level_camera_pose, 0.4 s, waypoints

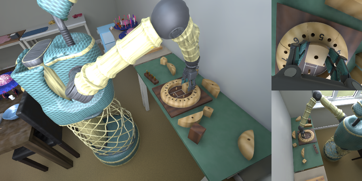R 281 729 718, 0 100 0, 35 0 -94, 69. Base. Camera 803, -11 71 70, 99 15 0
R570682429500600500535500406069 B500500500

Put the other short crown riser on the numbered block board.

R571672430500600500535500406069
